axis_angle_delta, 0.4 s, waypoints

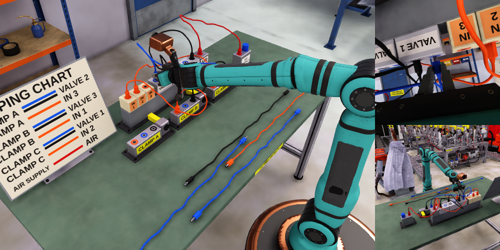R 814 128 168, 91 -2 -42, 3 100 0, 17. Base. Camera -70 816 908, 53 -51 -67, -70 -72 0

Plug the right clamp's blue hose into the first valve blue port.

position: 0.0 0.0 -1.1; rotation: 0.18 0.88 -0.44 0.1; gripper: 0.0
base: 0.0 0.0 0.0
